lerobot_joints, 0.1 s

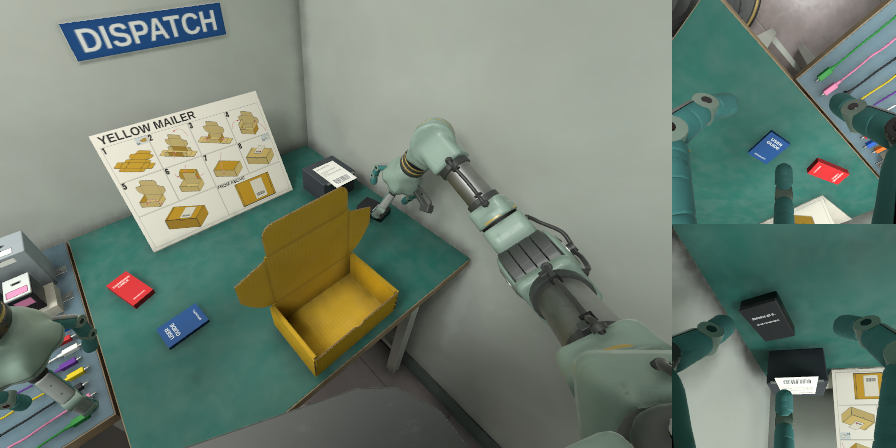R joints 52 35 -30 74 78 -100 -29, 671 -339 908, 44 11 -89, 21 95 22, 91, tips 0 -54 147, 46 27 146, -46 27 146. L joints 94 61 -95 133 121 -105 24, 371 269 975, 3 0 -100, -18 98 -1, 85, tips 0 50 146, 43 -25 147, -44 -25 147. Torso joints 391. Base. Head -18 44. Camera 104 -25 1430, 68 -22 -69, -31 -95 0
{"right_j1.pos": 51.6, "right_j2.pos": 34.6, "right_j3.pos": -29.7, "right_j4.pos": 74.2, "right_j5.pos": 78.4, "right_j6.pos": -100.1, "right_j7.pos": -29.2, "right_grip.pos": 64, "right_thumb_x.pos": 0.0, "right_thumb_y.pos": -53.7, "right_thumb_z.pos": 146.5, "right_index_x.pos": 46.4, "right_index_y.pos": 26.8, "right_index_z.pos": 146.3, "right_middle_x.pos": -45.9, "right_middle_y.pos": 26.6, "right_middle_z.pos": 146.2, "left_j1.pos": 93.7, "left_j2.pos": 61.4, "left_j3.pos": -95.1, "left_j4.pos": 132.6, "left_j5.pos": 121.2, "left_j6.pos": -104.6, "left_j7.pos": 24.3, "left_grip.pos": 60, "left_thumb_x.pos": 0.0, "left_thumb_y.pos": 50.4, "left_thumb_z.pos": 146.4, "left_index_x.pos": 43.4, "left_index_y.pos": -25.3, "left_index_z.pos": 146.6, "left_middle_x.pos": -43.9, "left_middle_y.pos": -25.4, "left_middle_z.pos": 146.7, "t1.pos": 391.0, "forward.pos": 0.0, "left.pos": 0.0, "turn_left.pos": 0.0, "pan.pos": -17.8, "tilt.pos": 43.8}

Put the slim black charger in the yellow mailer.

{"right_j1.pos": 55.9, "right_j2.pos": 27.9, "right_j3.pos": -28.1, "right_j4.pos": 56.2, "right_j5.pos": 67.4, "right_j6.pos": -80.9, "right_j7.pos": -45.1, "right_grip.pos": 64, "right_thumb_x.pos": 0.0, "right_thumb_y.pos": -53.4, "right_thumb_z.pos": 146.5, "right_index_x.pos": 46.6, "right_index_y.pos": 27.0, "right_index_z.pos": 146.3, "right_middle_x.pos": -46.3, "right_middle_y.pos": 26.7, "right_middle_z.pos": 146.2, "left_j1.pos": 93.7, "left_j2.pos": 61.4, "left_j3.pos": -95.1, "left_j4.pos": 132.7, "left_j5.pos": 121.2, "left_j6.pos": -104.6, "left_j7.pos": 24.3, "left_grip.pos": 60, "left_thumb_x.pos": 0.0, "left_thumb_y.pos": 50.9, "left_thumb_z.pos": 146.3, "left_index_x.pos": 43.3, "left_index_y.pos": -24.8, "left_index_z.pos": 146.6, "left_middle_x.pos": -44.0, "left_middle_y.pos": -25.7, "left_middle_z.pos": 146.9, "t1.pos": 391.0, "forward.pos": 0.1, "left.pos": 0.0, "turn_left.pos": 0.0, "pan.pos": -17.8, "tilt.pos": 43.8}
